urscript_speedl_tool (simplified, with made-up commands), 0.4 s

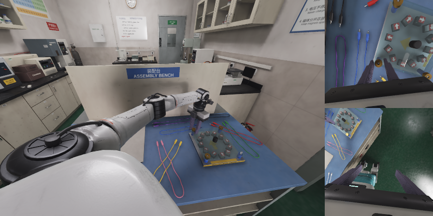R 311 49 -65, 0 100 0, 59 0 -81, 128. L 213 510 541, -1 100 0, 53 1 -85, 37. Base. Head 54 32. Camera 574, 0 53 85, 100 0 0

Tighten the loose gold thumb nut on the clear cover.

right: speedl(in_tool([0.000, 0.000, 0.000, 0.00, 0.00, 0.00]), a=5)
right: rq_move(0)
left: speedl(in_tool([-0.001, 0.000, -0.002, -0.01, 0.00, -2.09]), a=5)
left: rq_move(181)
set_base([0.000, 0.000, 0.000])
set_head([0.00, 0.00])
